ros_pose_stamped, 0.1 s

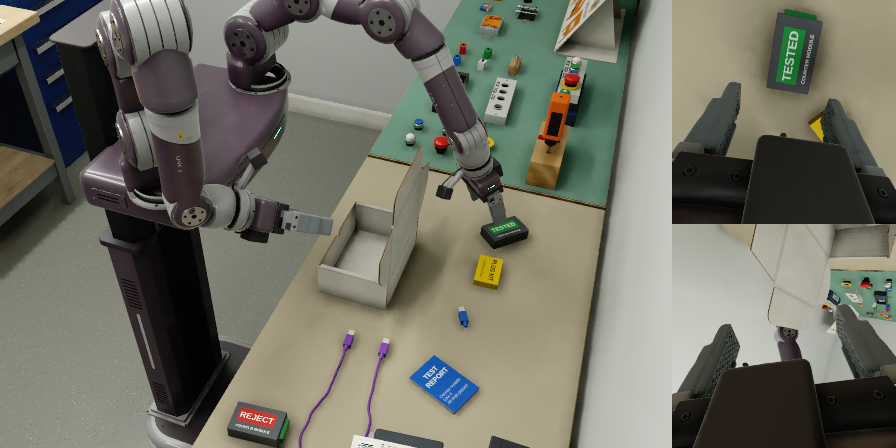R 307 -152 287, 59 63 -51, -81 44 -39, 94. L 568 221 103, 27 26 -93, 69 -72 0, 78. Base. Camera 664 -953 1059, -27 70 -66, 94 35 0
right_pose: {position: {x: 0.3069, y: -0.1523, z: 0.2874}, orientation: {x: -0.521, y: 0.696, z: 0.086, w: 0.488}}
right_gripper: {position: 0.0940}
left_pose: {position: {x: 0.5683, y: 0.2212, z: 0.1026}, orientation: {x: -0.911, y: -0.366, z: -0.175, w: 0.071}}
left_gripper: {position: 0.0780}
base: {forward: 0.0000, left: 0.0000, turn_left: 0.000}

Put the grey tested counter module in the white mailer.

right_pose: {position: {x: 0.3070, y: -0.1524, z: 0.2873}, orientation: {x: -0.521, y: 0.695, z: 0.086, w: 0.488}}
left_pose: {position: {x: 0.5829, y: 0.2306, z: 0.0826}, orientation: {x: -0.911, y: -0.365, z: -0.175, w: 0.072}}
